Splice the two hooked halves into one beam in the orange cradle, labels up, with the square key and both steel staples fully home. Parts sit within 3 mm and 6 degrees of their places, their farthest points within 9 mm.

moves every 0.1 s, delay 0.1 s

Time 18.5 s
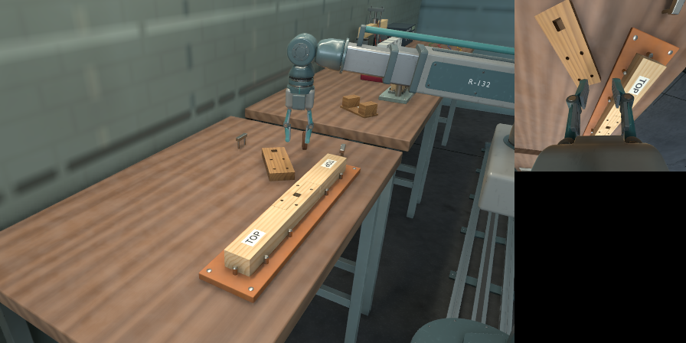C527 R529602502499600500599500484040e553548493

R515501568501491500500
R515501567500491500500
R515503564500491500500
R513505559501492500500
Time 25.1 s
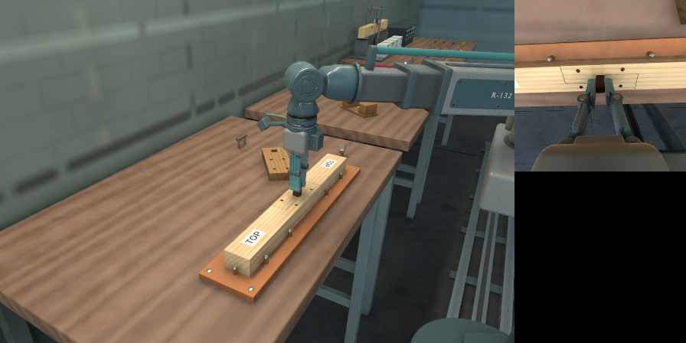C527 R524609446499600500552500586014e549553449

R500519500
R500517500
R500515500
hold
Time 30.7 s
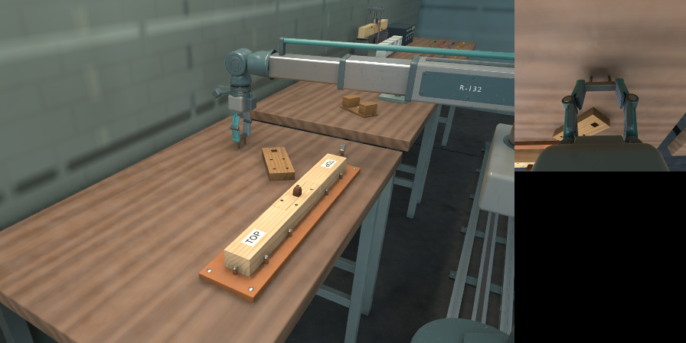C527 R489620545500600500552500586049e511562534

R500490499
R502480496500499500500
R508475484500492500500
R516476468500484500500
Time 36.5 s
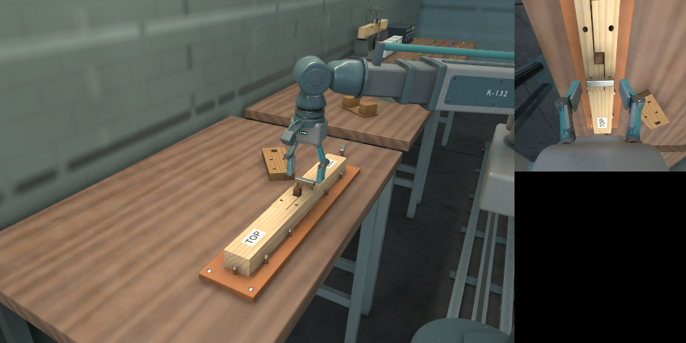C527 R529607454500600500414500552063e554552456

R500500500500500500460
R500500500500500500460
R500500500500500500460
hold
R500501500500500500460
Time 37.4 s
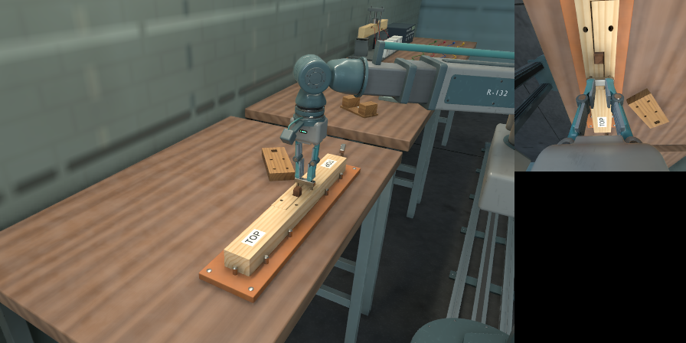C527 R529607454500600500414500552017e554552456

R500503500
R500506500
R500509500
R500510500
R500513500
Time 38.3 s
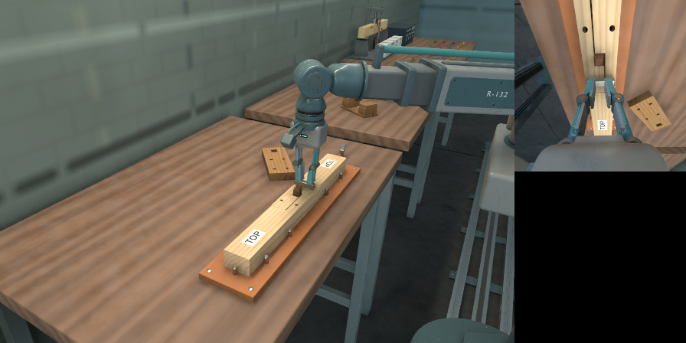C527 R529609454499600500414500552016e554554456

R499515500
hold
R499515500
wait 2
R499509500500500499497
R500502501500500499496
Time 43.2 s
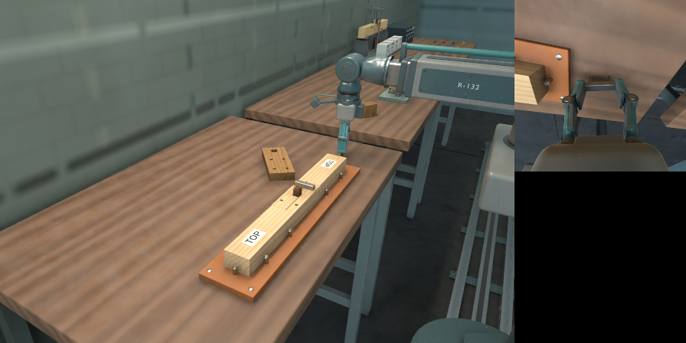C527 R565618523500600500531500595049e587561510

R488455477500490500500
R481462464500484500500
R476474453500479500500
R473485447500477500500
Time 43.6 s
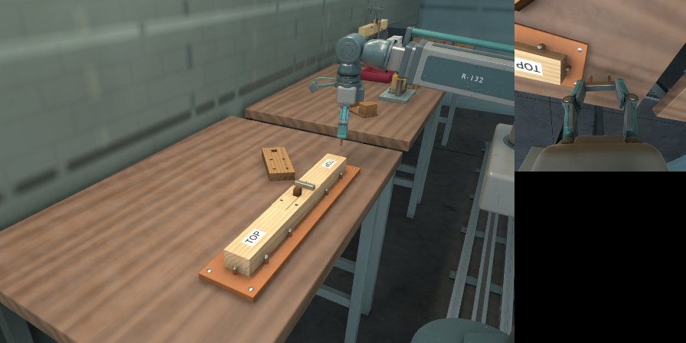C527 R562603516500600500521500598049e584550505

R472491446499476500500
R472494446499476500500
R472495446499476500500
R472495445499476500500
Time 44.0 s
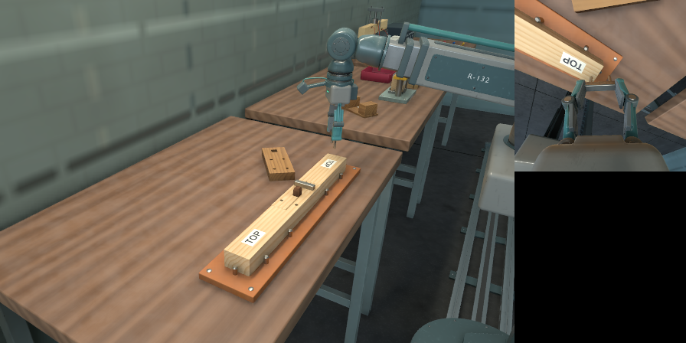C527 R552599498500600501493499600049e575546491

R472494445499476500500
R472494446499476501500
R472495446499476501500
R472495446499476500500
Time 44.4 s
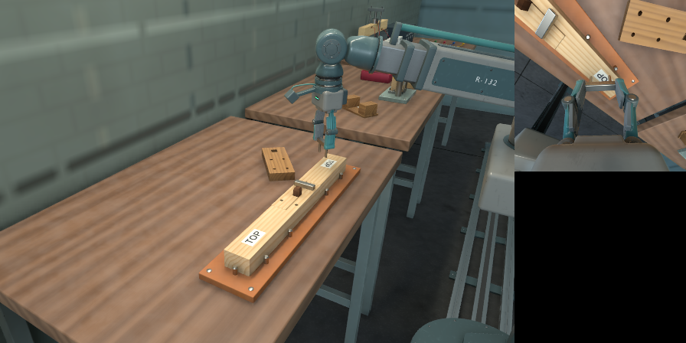C527 R542597480500600500465500594049e566544477

R472495445500476500500
R472494445500476500500
R473494445500476500500
R473495446499476500500
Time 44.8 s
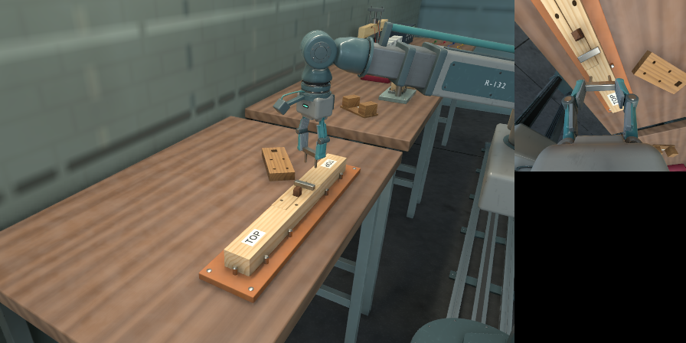C527 R532596461500600501440500580049e556543462

R473500448499476500500
R474507450499478500500
R479515460499482500500
R487522475500489500500
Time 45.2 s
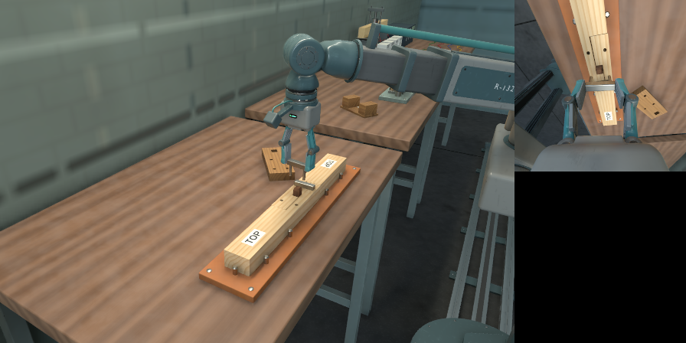C527 R522595443500600500420500560049e546542447

R495520489
R499513497500498501500
R500505499
hold
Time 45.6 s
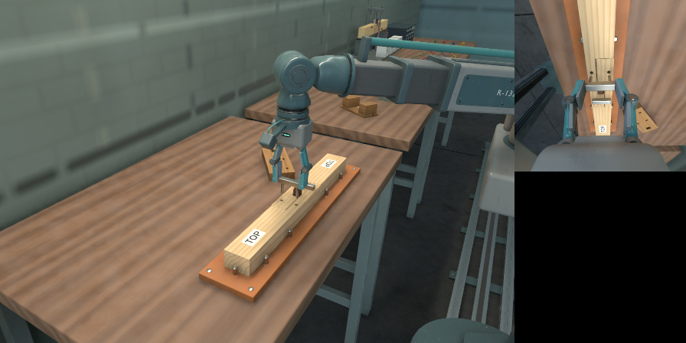C527 R519602437500600500414500552049e543548441

hold
hold
R500504500
R500509500
R500512500
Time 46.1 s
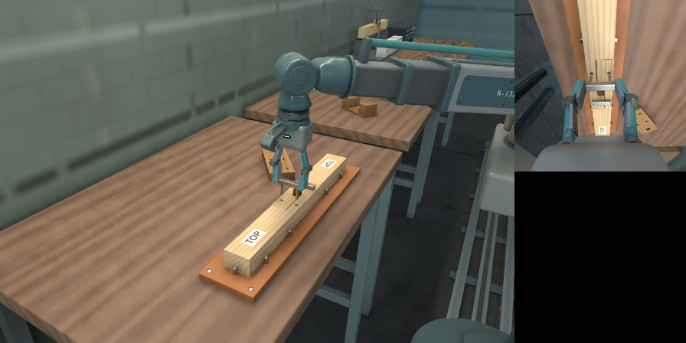C527 R519602437500600500414500551049e543548441

R500511500
R500510500
R500510500
R500512500
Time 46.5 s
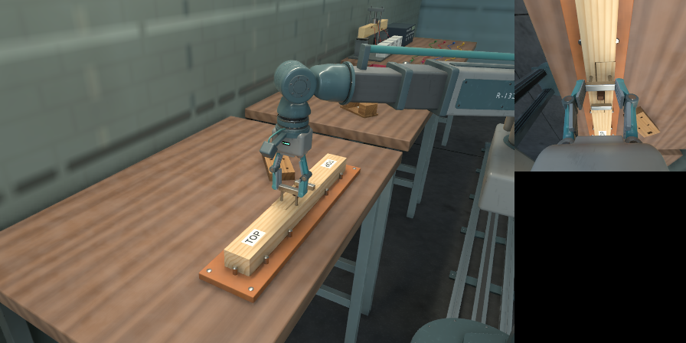C527 R519606437500600500414500552049e543551441

R500517500
R500520500
R500522500
R500523500
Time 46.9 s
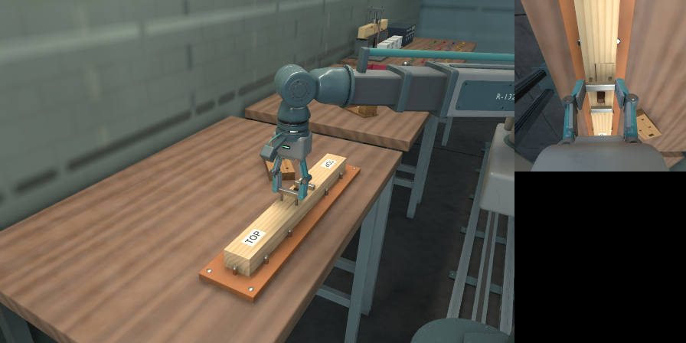C527 R519608437500600500414500552049e543553441

R500522500
R500520500
R499518500
R499516500
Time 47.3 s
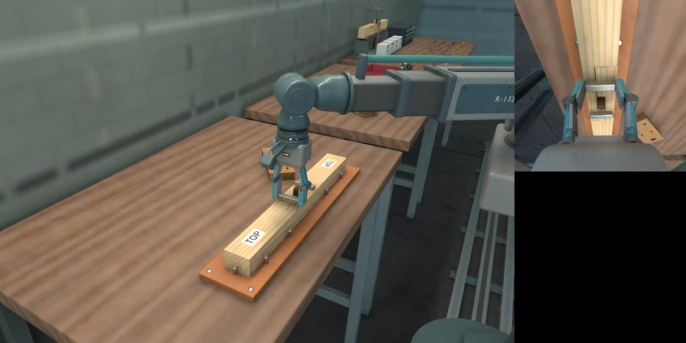C527 R519612437500600500414500552049e543557441

hold
hold
R500507500
R500501500500500500514
R500500500
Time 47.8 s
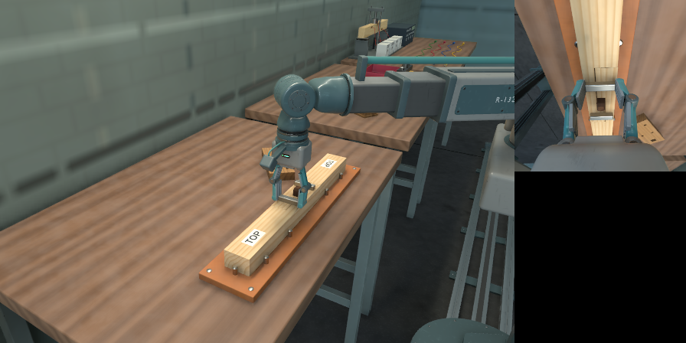C527 R519613437500600500414500552049e543557441

hold
R500499500
hold
hold
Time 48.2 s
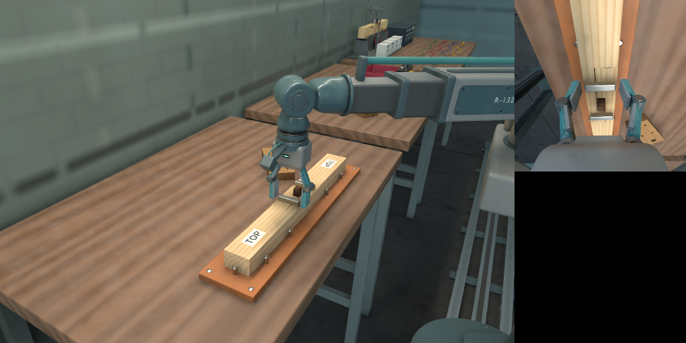C527 R519613437500600500414500552063e543557442

R500497500
R500486500
R500472500500500500533
R500458500
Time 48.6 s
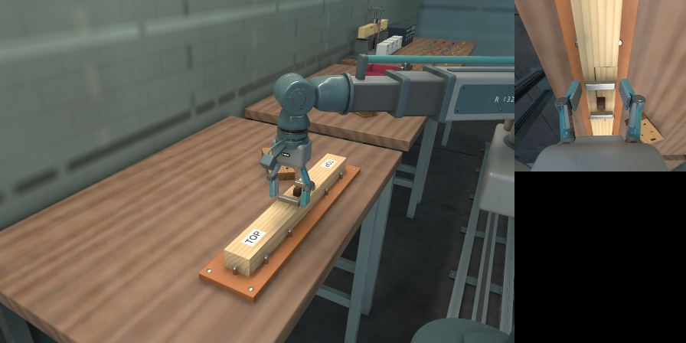C527 R519611437500600500414500552063e543556442

R500452500
R500456500
R500466500
R500480500
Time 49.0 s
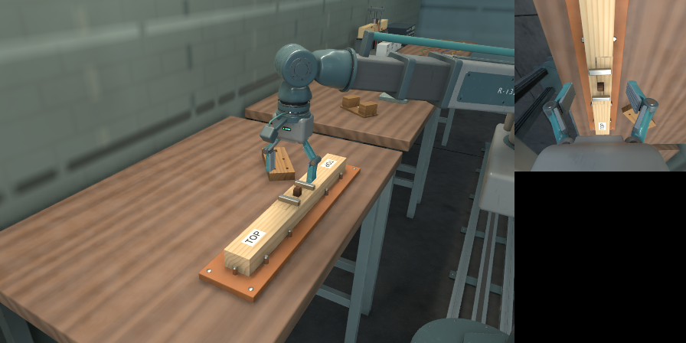C527 R519597437500600500414500552091e543543441

hold
hold
hold
hold
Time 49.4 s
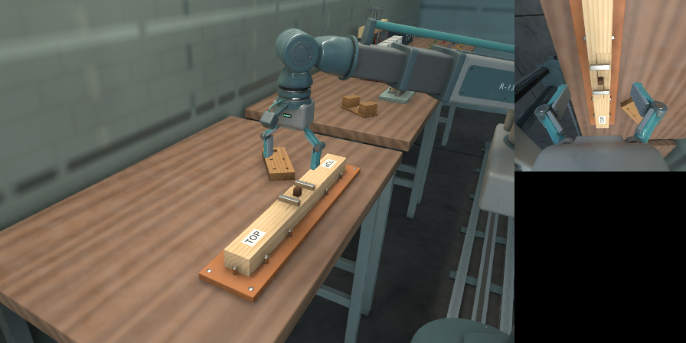C527 R519591437500600500414500552096e543539441

hold
hold
hold
hold
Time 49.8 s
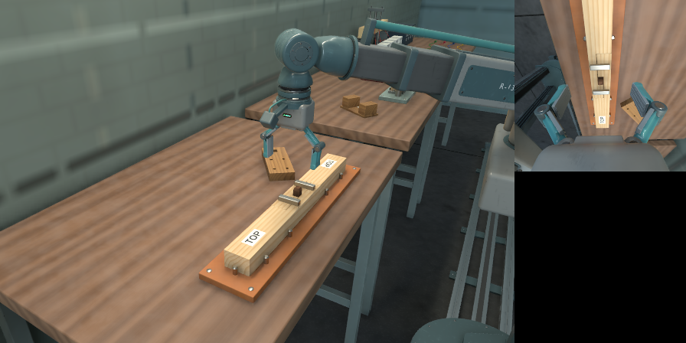C527 R519591437500600500414500552096e543539441

hold
hold
hold
hold
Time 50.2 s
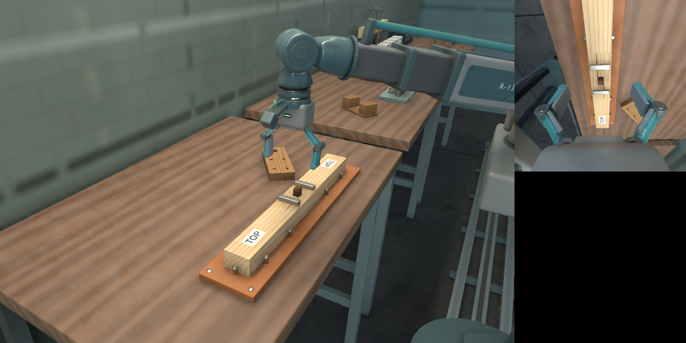C527 R519591437500600500414500552096e543539441

done
